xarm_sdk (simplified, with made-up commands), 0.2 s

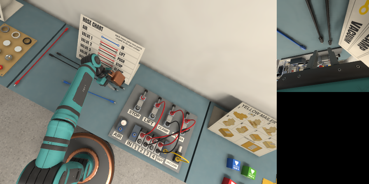R 601 204 61, 18 -62 -76, 96 29 0, 33. Base. Camera 369 -26 961, 33 9 -94, 68 -72 17
arm.set_servo_cartesian([601.1, 203.8, 61.3, -179.8, 40.1, 106.9])
arm.set_gripper_position(251)
base.move(0.0, 0.0, 0.0)

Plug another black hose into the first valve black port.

arm.set_servo_cartesian([601.2, 205.3, 29.8, -179.8, 40.1, 106.9])
